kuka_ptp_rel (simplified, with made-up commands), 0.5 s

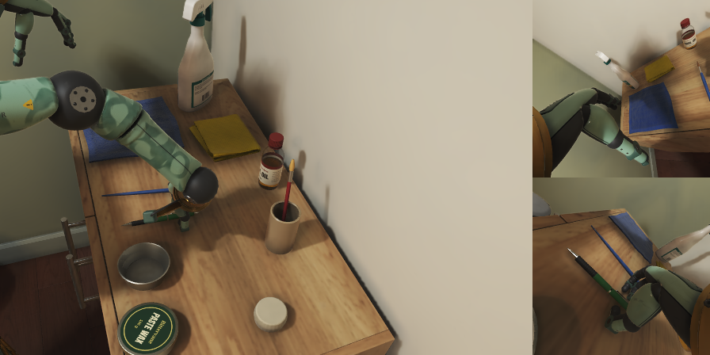R joints 87 13 -32 56 -88 64 46, 445 -281 -3, 1 0 -100, 57 82 0, 17, tips 14 18 90, 14 60 91, 5 36 62. L joints 135 7 60 105 90 60 -84, 410 -4 242, 0 0 -100, -100 0 0, 81, tips 13 10 103, 18 -89 104, 3 -89 105. Torso joints 709. Camera 21 -690 657, 64 36 -68, 58 -80 12

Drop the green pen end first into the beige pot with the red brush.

R: PTP_REL {A1 0.90, A2 -0.24, A3 -0.15, A4 1.30, A5 -0.02, A6 0.09, A7 -0.52}
R: GRIP(17.4)
L: PTP_REL {A1 0.16, A2 0.14, A3 0.02, A4 0.31, A5 -0.04, A6 0.01, A7 0.17}
